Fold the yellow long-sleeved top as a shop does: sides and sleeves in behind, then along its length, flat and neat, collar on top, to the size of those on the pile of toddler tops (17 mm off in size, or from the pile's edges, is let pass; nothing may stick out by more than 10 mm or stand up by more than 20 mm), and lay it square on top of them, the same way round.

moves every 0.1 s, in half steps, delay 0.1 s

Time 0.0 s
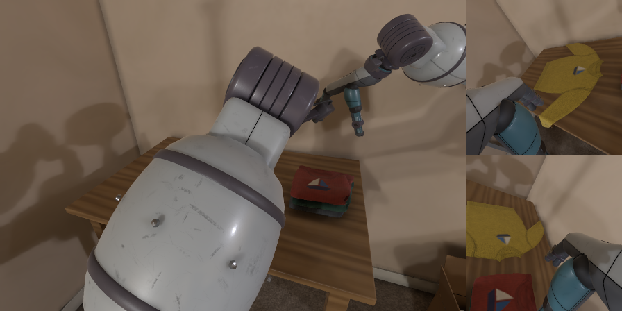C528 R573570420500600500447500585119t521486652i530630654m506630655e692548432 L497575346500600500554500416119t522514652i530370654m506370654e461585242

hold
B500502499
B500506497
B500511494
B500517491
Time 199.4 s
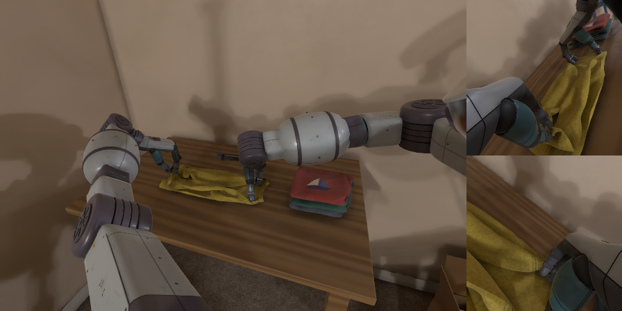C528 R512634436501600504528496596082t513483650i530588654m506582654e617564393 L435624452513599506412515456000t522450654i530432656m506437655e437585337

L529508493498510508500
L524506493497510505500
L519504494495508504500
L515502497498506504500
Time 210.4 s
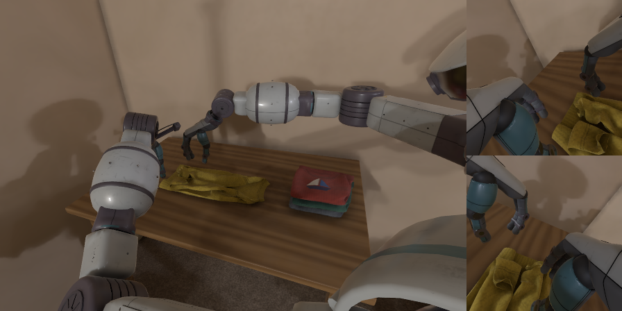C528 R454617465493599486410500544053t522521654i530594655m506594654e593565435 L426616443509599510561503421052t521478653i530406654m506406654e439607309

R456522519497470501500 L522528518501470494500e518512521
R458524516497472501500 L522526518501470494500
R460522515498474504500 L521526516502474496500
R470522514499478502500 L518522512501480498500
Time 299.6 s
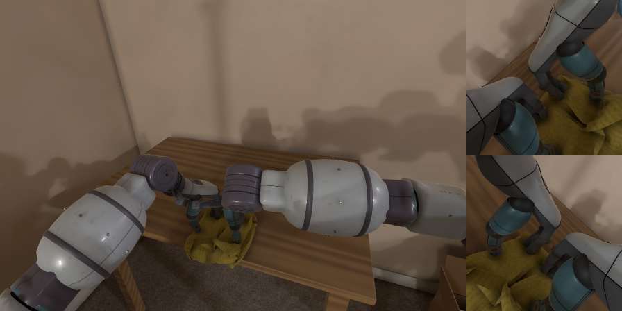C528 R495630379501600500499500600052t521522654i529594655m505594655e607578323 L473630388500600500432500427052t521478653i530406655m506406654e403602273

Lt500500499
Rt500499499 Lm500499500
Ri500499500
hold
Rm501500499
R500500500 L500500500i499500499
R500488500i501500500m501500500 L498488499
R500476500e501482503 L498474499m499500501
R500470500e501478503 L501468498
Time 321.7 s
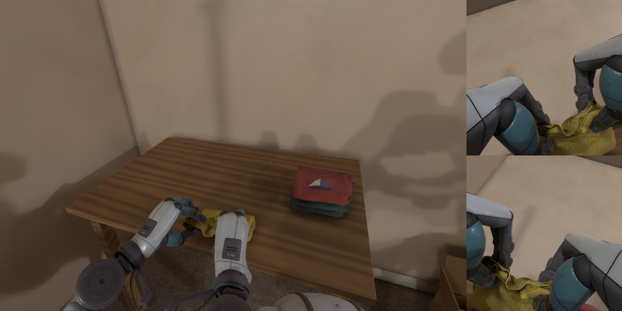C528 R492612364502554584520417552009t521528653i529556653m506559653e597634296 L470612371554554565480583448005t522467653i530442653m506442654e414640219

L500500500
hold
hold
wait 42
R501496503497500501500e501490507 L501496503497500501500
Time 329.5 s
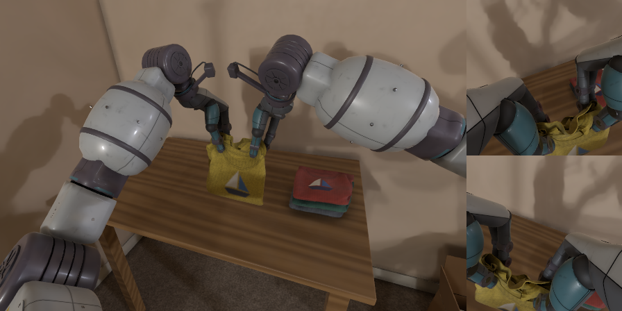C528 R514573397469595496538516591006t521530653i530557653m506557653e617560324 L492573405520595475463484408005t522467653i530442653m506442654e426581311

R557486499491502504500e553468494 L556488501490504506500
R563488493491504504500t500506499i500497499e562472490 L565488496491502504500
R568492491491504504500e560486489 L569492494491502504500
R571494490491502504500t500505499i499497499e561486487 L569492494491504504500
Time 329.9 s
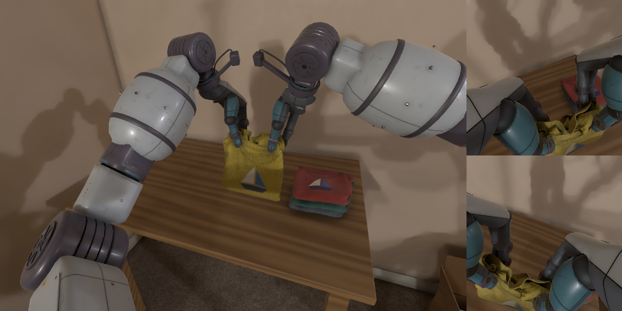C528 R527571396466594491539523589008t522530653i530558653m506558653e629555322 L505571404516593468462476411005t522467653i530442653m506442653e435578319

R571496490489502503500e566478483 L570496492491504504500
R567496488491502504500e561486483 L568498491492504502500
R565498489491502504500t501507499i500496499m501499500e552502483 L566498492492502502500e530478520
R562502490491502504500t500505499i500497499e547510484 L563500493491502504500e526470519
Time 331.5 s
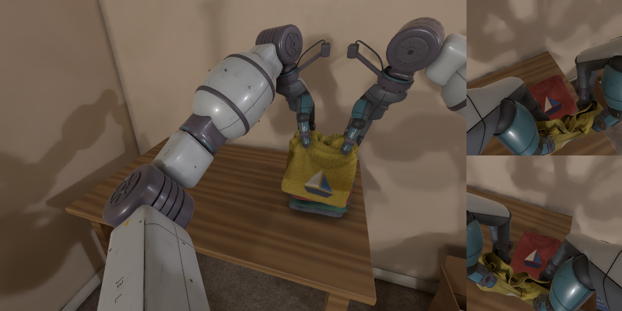C528 R568573388457587476541542581008t521530653i530558653m507558653e662559311 L546573398507587452460458419005t522467653i530442653m506442653e459569333

hold
hold
hold
hold
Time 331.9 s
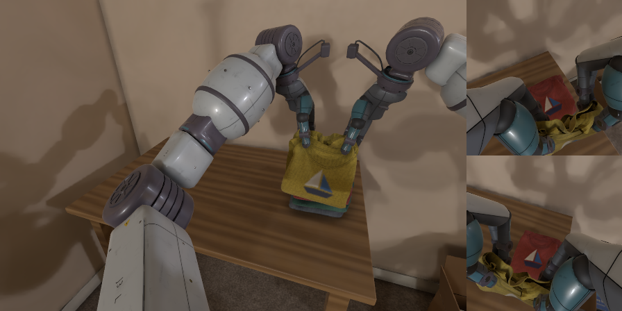C528 R568573388457587476541542581008t521530653i530558653m507558653e662559311 L546573398507587452460458419005t522467653i530442653m506442653e459569333

hold
L500500500
hold
hold
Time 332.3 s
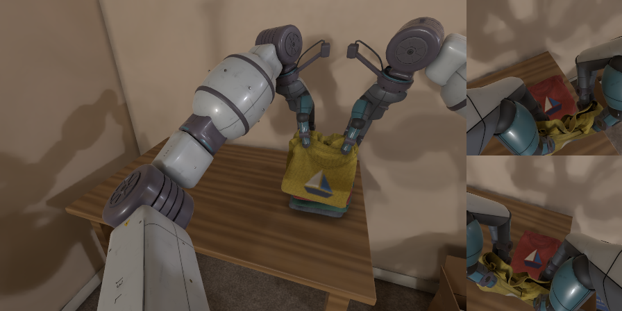C528 R568573388457587476541542581008t521530653i530558653m507558653e662559311 L546573398507587452460458419005t522467653i530442653m506442653e459569333

hold
hold
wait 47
R503500504 L502500501497500501500
R504502505497500501500 L503502504
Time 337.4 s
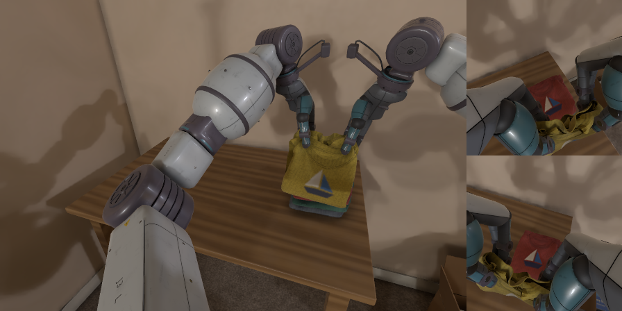C528 R568573388457587476541542581008t521530653i530558653m507558653e662559311 L546573398507587451460458419005t522467653i530442653m506442653e459569333

R507504508496498503500 L508504506497498501500
R509506514496496503500 L509506509496496503500
R513508518496496503500 L512508511495496504500
R516510522495496502500 L515510515494496503500
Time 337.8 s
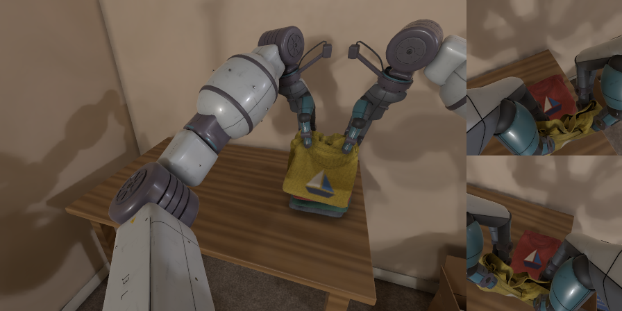C528 R570574391457586473538545581008t521530653i530558653m507558653e661560311 L548574400507586449462455419005t522467653i530442653m506442653e463568334

R516512525495496502500 L517512518494496503500
R515514526494496503500 L516514522494496503500
R515516526494498503500 L515516524494498503500
R515516526496500503500e493498505 L514518525
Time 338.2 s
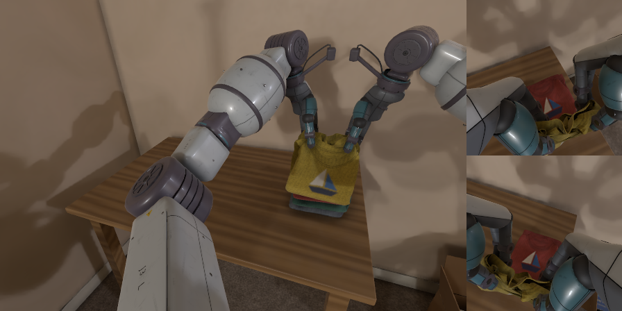C528 R573577396456583467535550579008t521530653i530558653m507558653e659561312 L551577404506583445465450421005t521467653i530442653m506442653e469567336

R513516527496500503500 L514518525496500503500
R513516527495500502500 L512516524494498503500
R513518527495498502500 L513516527
R513518527496500503500 L513518527496500503500
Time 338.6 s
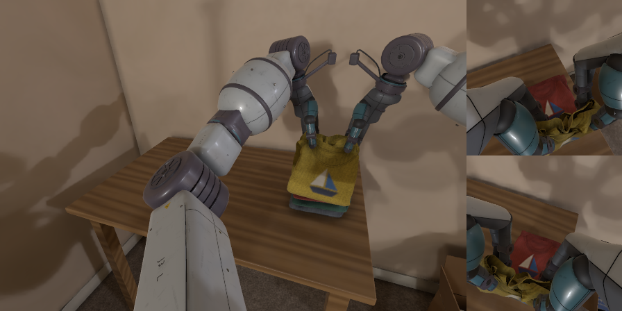C528 R576581402455581464534553578008t521530653i530558653m507558653e656561313 L554581410505581442467446422005t521467653i530442653m506442653e477565338

R513518527496500503500 L513518527496500503500
R511518526496500503500 L511518526496500503500
R508518527496500503500 L511518526496500503500
R510518528497500501500 L510518528496500503500
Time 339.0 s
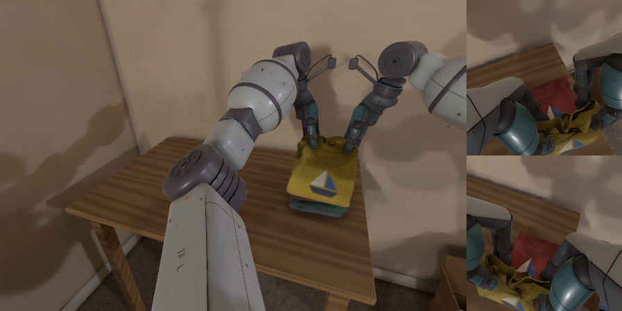C528 R578585408453579461532557576008t521530653i530558653m507558653e653562315 L556584416504579439468443425005t521467653i530442653m506442653e485563340

R511518526497500501500 L511518526496500503500
R511520526497500501500 L511518526
R509520525 L511520526499500502500
R510520524500502500500 L509520525
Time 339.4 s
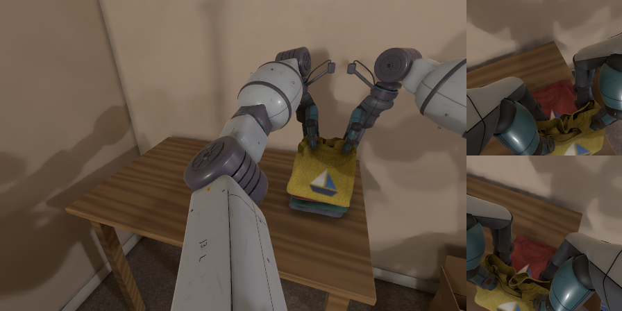C528 R580589414453578459532559575008t521530653i530558653m507558653e648562317 L558588421503577437468441426005t521467653i530442653m506442653e495560341

R510520524 L510522524
R510522524500500500500 L510522524
R508524523 L508522523
R508524523e486496506 L508524523
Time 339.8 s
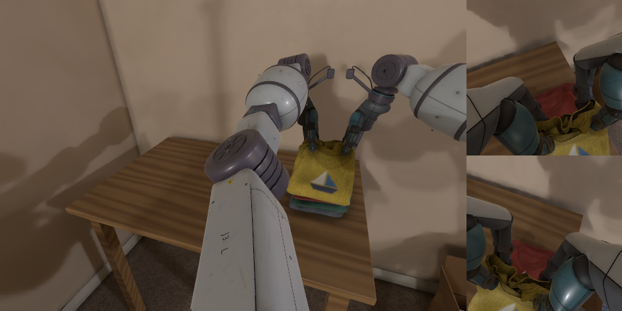C528 R582593419452578459532559574008t521530653i530558653m507558653e644563318 L560593427503577437469441426005t521467653i530442653m506442653e504557341

R508524520 L510526519
R508524520 L508526518
R508528518 L507524517
R508526515 L507526517e583460485
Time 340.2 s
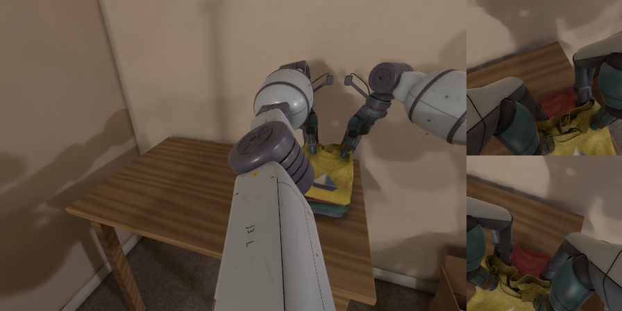C528 R584599423452578459532559574008t521530653i530558653m507558653e641563319 L562599431503577437468441426005t521467653i530442653m506442653e516553340

R506526514503500499500 L507528513503500499500e571470486
R506526514505500498500 L504524514507500499500
R502528513506500497500 L504530514507500499500
R503530511506502497500 L503532515506500497500e486522504
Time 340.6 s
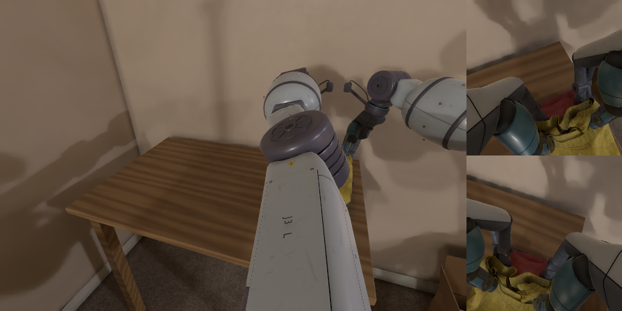C528 R585605426453579461532557576008t521530653i530558653m507558653e640565319 L563605433504579439468443424005t521467653i530442653m506442653e525551338

R504530509506502497500 L505530512506500497500e477528508
R505528507505500498500 L503526511505500498500e472528506
R500522504505500498500 L505520507504500497500
R501518503 L500520504503500499500
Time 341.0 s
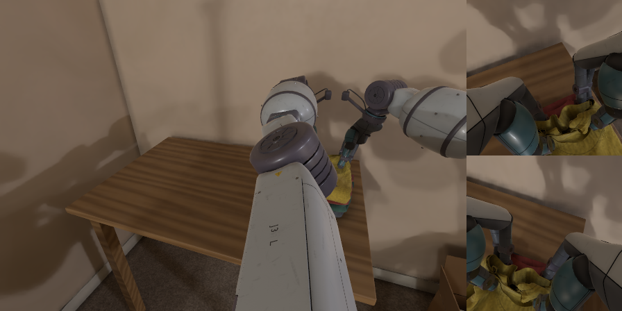C528 R586611428455582464534553578008t521530653i530558653m507558653e641569319 L564611436505581442467446422005t521467653i530442653m506442653e521556339

R502510505503500499500 L501510503
R501508503 L499508502503500499500
R500504500 L502506501
hold
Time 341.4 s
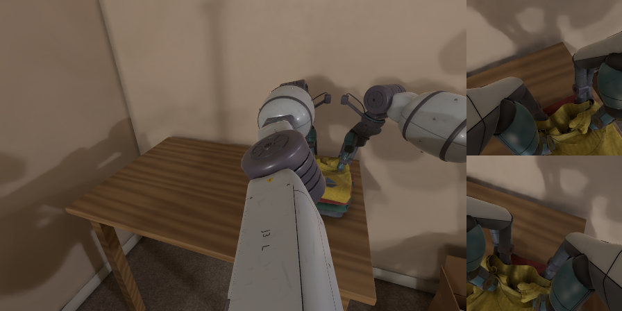C528 R586613429455582465534552578008t521530653i530558653m507558653e641570319 L564613436505582443466448421005t521467653i530442653m506442653e517559340

R500502500 L500500500
hold
hold
hold
hold
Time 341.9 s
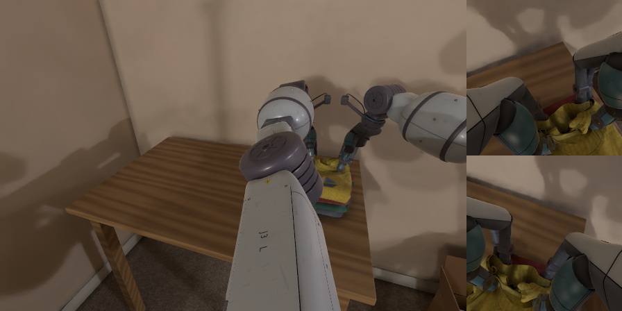C528 R586613429455582465534552578007t521530653i530558653m507558653e641570319 L564613436505582443466448421005t521467653i530442653m506442653e516559340

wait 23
R501500503503498499500 L499500502501498498500
R502502505 L500502504504498497500
R501504507504496497500 L500502504504496497500
R501504507505496498500 L502502505504496497500
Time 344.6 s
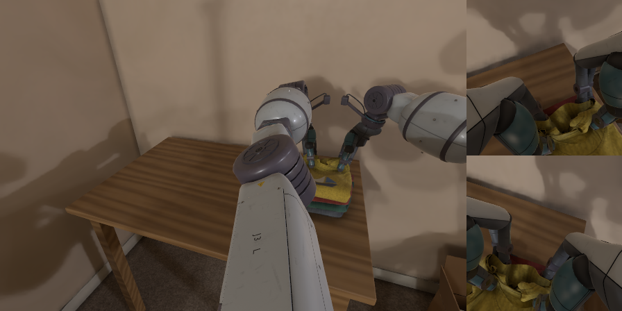C528 R586613429456583466533550580008t521530653i530558653m507558653e641570319 L564613437507583445467450420005t521467653i530442653m506442653e512561340

R502502508505496498500 L502504505505496498500
R502502508505496498500 L503504504505496498500
R501502507505496498500 L500502504504496497500
R501504507505498498500 L499502506505496496500
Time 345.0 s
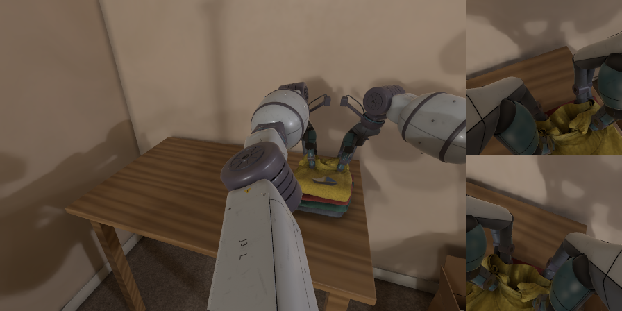C528 R587614431458585468531546583008t521530653i530558653m507558653e641570319 L564613438510585448469453417005t521467653i530442653m506442654e507564340

R502504508505498498500 L503502506
L500502504503498499500
R503502504501498498500 L501502503503498499500
L499504502
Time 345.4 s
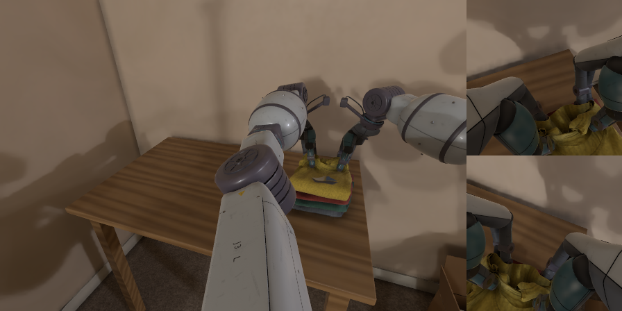C528 R587614432460586470531544584007t521530653i530558653m507558653e641570319 L565614439512586450470456416005t521467653i530442653m506442654e504566340

hold
hold
hold
hold
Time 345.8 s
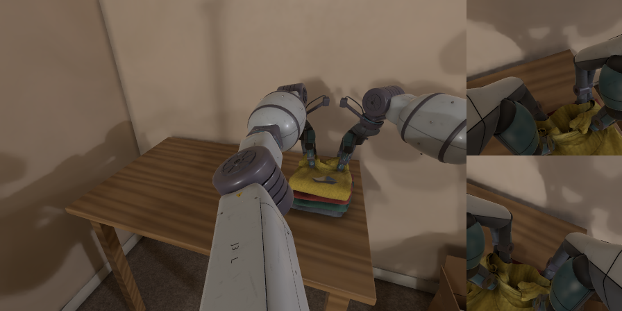C528 R587614432460587470531544585008t521530653i530558653m507558653e640570319 L565614439512586450470456416005t521467653i530442653m506442654e504566340

hold
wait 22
R500502500502500501500t500503500i500501501m499504501 L500500500502500501500t501486497i499504498m500499499
Rt500497500i500513503m499521504 L501500503503500499500t500498499i500486503m499483502
R501500503503500499500t500489501i500535503m499530503 L501500503504500497500t500513500i500467502m499469503
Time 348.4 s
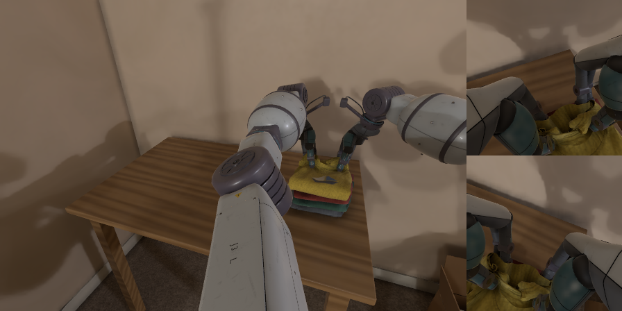C528 R587614432460587470530543585011t521529653i530560654m506561653e641570319 L565614439512586451470456415008t521465653i530438654m506437654e503566340

R502500505504500497500t500487500i500538501m499539504 L503500504505500498500t500519501i500464501m500469502
R502504505506500497500i500529498m500531501 L502502505505500498500t500518501i500474499m501475501
R502506505508500498500m501522499 L501504507506500497500t500508500i500487499m501484498
R504508505508500498500m501518498 L501504507506500497500m500483497
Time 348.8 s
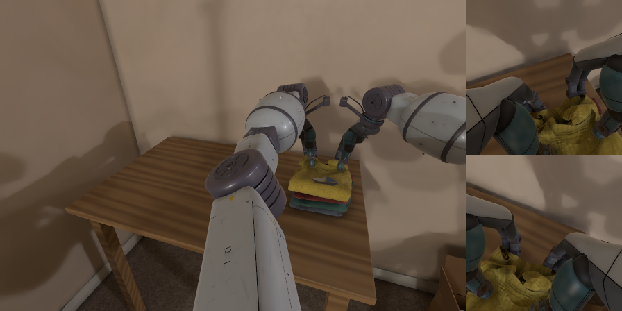C528 R587613433462588473531539586057t521518653i530597655m506592654e642570318 L565613440513588455469460414057t521483654i530404655m506408655e501567340

R503506506508500498500m500516499 L502502508508500498500m500484498
R503504506508500498500 L503502506508500498500
R502498505508498498500m500498501 L502502505509500496500
R502496505508500498500t500505500i500498499m500499501e514496494 L501498507509500496500m500505502
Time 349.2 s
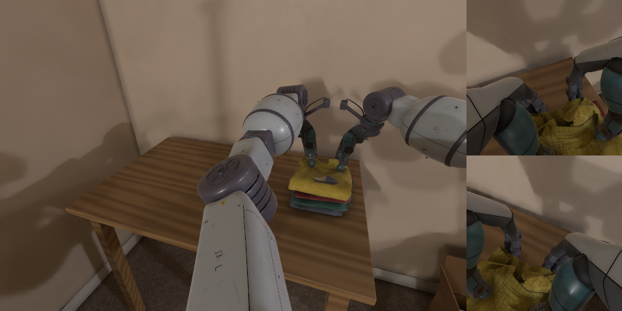C528 R588614435464591479532533589067t521516653i530599655m506608653e645572317 L566614442515591461468467411068t521484653i530401655m506391652e496571340

R502496505508500498500t500509500i500496499m500497501 L501496507509500496500t500495500i500502500m499501502
R504496505508500498500t501512499i500493499m500498500 L502498505508500498500t500491499i500505499m500502501
R504500505508500498500m500497500 L502500505508500498500t501487499i500508499m500501500
R502500505508500498500m500497500 L502500508509500496500t501491499m500503500
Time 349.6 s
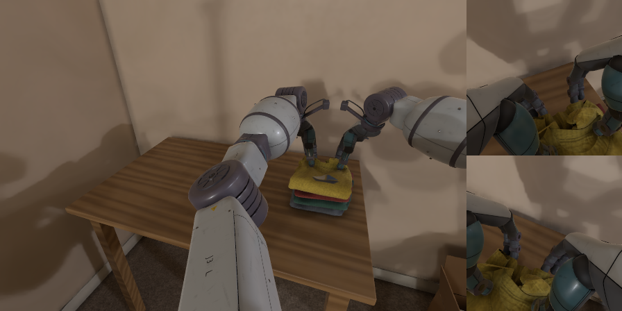C528 R589613436466593485532527591052t522527652i530593654m506605654e648571316 L566613444517593467468474409056t522476652i530405654m506394654e492573339

R502500505508500498500t500501500m500497500 L501500507509500496500t500496500
R502498505508500498500t499499501 L502498505508500498500m500503500
R503498504508500498500t499498501i500501501 L502498505506500497500t499501500
R503498504507500499500 L502498505506500497500t500501500
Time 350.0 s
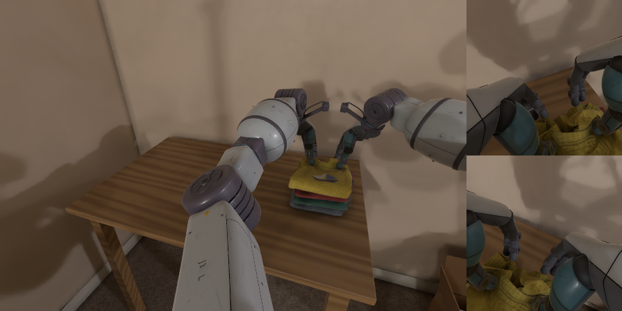C528 R589613437468594491533520592050t522526653i530592654m506602654e650572315 L567613445519594473467480408049t522473653i530409654m506398654e489575339

R503500504505500498500 L500500504505500498500
Rt500494500i500503500m500494501 Lt500508501i500495501m500505501
R499500502503500499500t500489500i500506500m500497501 Lt499512501i500492501m500503501
Rt500489500 L500502500501500498500t499513500m500502500
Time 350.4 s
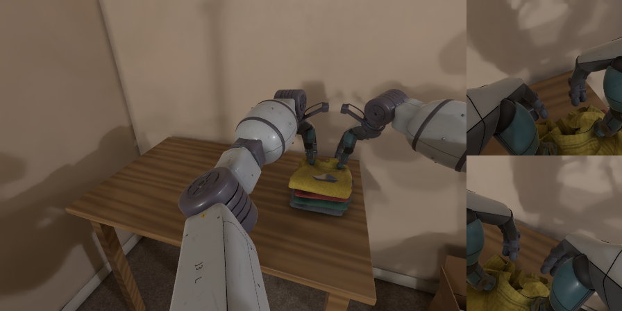C528 R589613438468595493533517593056t522521653i530596655m506598655e651572315 L566613446520595475467482407056t522479653i530404655m506401655e488575339

Rt500491500 Lt500509500
Lt500502500
R500500500t500501500 Lt500499500
Rt500503500 Lt500497500
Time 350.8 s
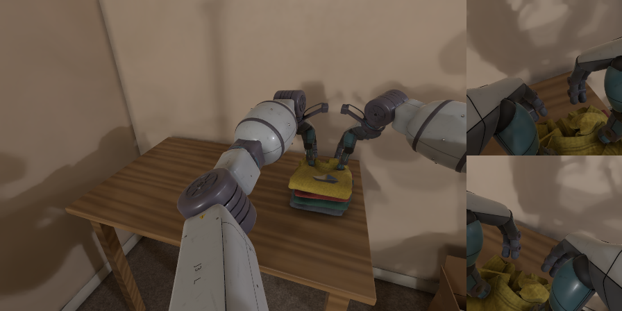C528 R589613438468595494533517593063t522515653i530599655m506599655e651573315 L567613446521595475467483407063t521485653i530401655m506401654e487576338

hold
Rt500502500 Lt500498500
Ri500499500m499498500 Li500501500m500501500
R501502498497500501500t500505500i500495500m499495500 L500502500496500503500t500495500i500505500m500504500
R499504497494500503500 L500506500494500503500t500495500m500505500
R499506497492500502500t499505500 L501506498492500502500t500495500
R499508497492500502500t500502500 L496506498492500502500t500498500i500503500m500501500
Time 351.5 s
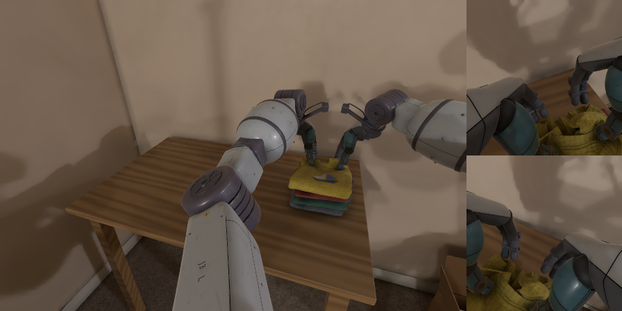C528 R589614437467594490533521592054t522520653i530594655m505594655e650573315 L567614445519594471467479408055t521480653i530405655m506406654e490574339

R499506497492500502500t500506499i500496499m500497499 L496504498494500503500t500492499i500507499m500502499
R500504496495500502500t500501500i500499500m501500500 L497504496496500503500t501486498i500510498m500504499
R498502495497500501500t500502500i500498500m500499500 L500504496496500503500t500489499i500507499
R498502495t500503500i500498500m500498500 L497502496t500495500m500503500
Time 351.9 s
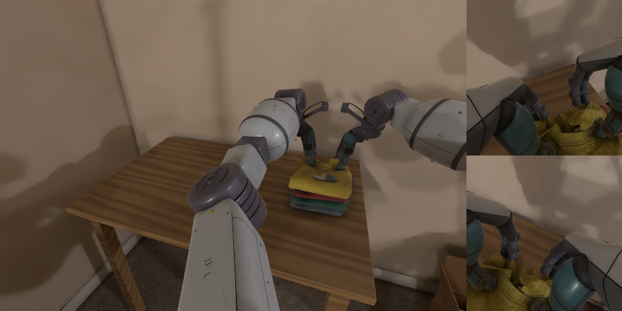C528 R589614436465593486532526591050t522522653i530592654m506593655e649573316 L566614444518593468468474409039t523471652i530414654m506409654e492573339

R498502495t500502500 L499502497t499499500m500503500
R498502495 L497504496t499501500
R498502495t499500500m500498500 L497502494i500499500m500503500
R498502495 L497502494t499501500
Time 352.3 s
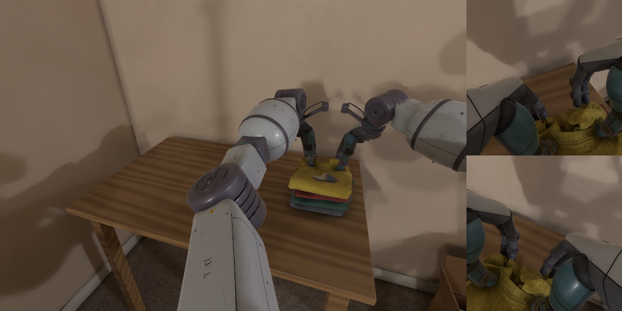C528 R589614435465593486532526591046t522524653i530590654m506592655e650573315 L565614443517593467468474409039t522471653i530415654m506410654e491574339

R497502494 L497502494t500501500
R497502494 L497502494t500502500
R497502494 L497502494i500499501
R497502494 L497502494
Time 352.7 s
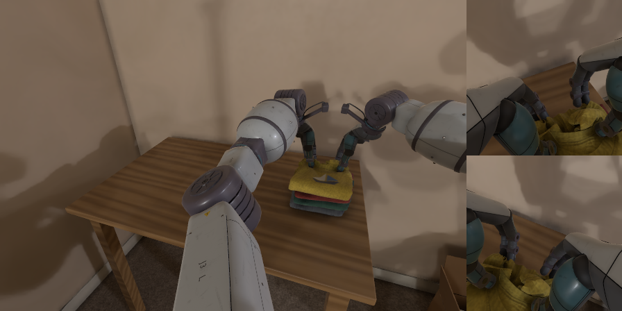C528 R588614434465593486533525591046t522524653i530590654m506591655e651573315 L565614442517593468468474409041t522473653i530414654m506410654e489575339

Rt499499500 L498502495m500501500
L499502497t499501501
hold
hold
Lt499500500
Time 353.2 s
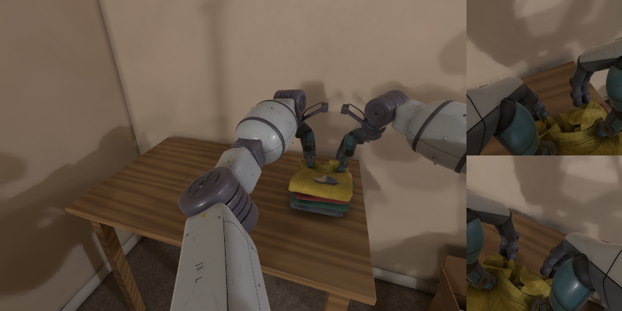C528 R588614433465593486532526591047t522524653i530590654m506591655e651573315 L565614442517593467468474409041t522474653i530413655m506411654e488575339

Lm500502500
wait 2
Li500501500
hold
R500500500 L500500500
R501494503 L502496501
R501488503 L501488503
R501478503 L503478504e503480504
R501470503e497478505 L500468504t500499500
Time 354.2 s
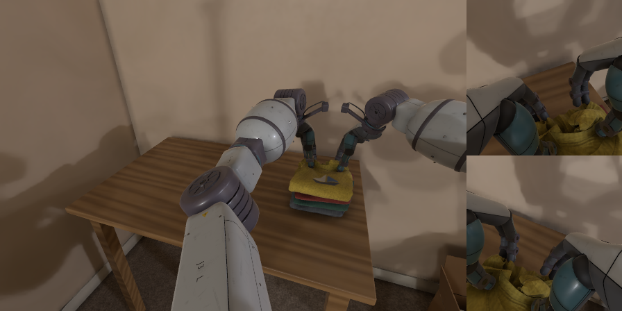C528 R588613434465593486532526591046t521523653i530590654m506590655e651572315 L565613442517593467468474409041t522474653i530414655m506412654e489573339

R503460499e503470504 L497460501501502498500
R504456493501500498500t500499500i500504500m500504500e507476499 L493460496503504499500i500497500m500498500
R503460486e513480498 L486462492t500504500i500494500m500495500
R501474489501500498500m500503500e510486498 L488472496502502501500t500505500i500493500m500494500
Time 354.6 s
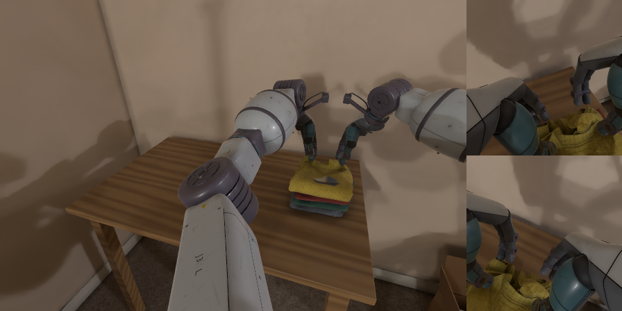C528 R589605433466593486533525591049t521523653i530592654m506592655e652567315 L564605442517593468466475409041t522473653i530412655m506411654e487569339

Re502498501 L494490499
R502502501
hold
hold
